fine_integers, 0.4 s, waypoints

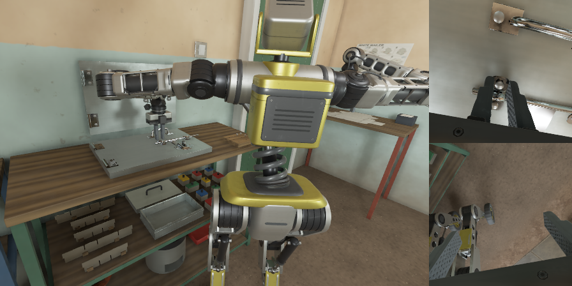R 292 -362 255, 0 0 -100, 0 -100 0, 110. L 374 426 49, 0 0 -100, 63 -78 0, 18. Base. Camera -603 198 415, 93 -4 -36, -2 -100 6
29221,-36182,25451,31408,18,-1,11000,37431,42621,4939,29603,10410,-38,1815,0,0,0

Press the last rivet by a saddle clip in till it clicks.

29224,-36180,25453,31409,17,-1,11000,37453,42637,4945,29602,10409,-38,15,-13,6,4
